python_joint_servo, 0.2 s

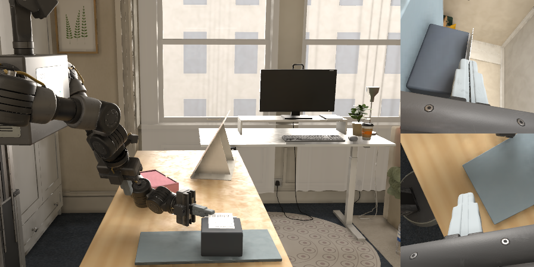R joints 96 61 -111 124 -45 4 -108, 441 -246 195, 10 52 -85, 98 -19 0, 0. L joints 33 -12 -57 44 22 9 -63, 677 -141 85, 85 -53 0, 0 0 100, 0. Torso joints 843. Base. Camera 704 -1385 603, -5 98 -20, 100 5 0
right.servo_j([1.676, 1.065, -1.931, 2.161, -0.789, 0.070, -1.889])
right.gripper.move(0.000)
left.servo_j([0.574, -0.205, -0.998, 0.761, 0.379, 0.158, -1.107])
left.gripper.move(0.000)
torso.move(0.843)
base.move(0.000, 0.000, 0.000)

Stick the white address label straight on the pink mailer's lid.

right.servo_j([1.676, 1.064, -1.931, 2.163, -0.790, 0.068, -1.887])
left.servo_j([0.571, -0.161, -1.008, 0.898, 0.371, 0.058, -1.122])
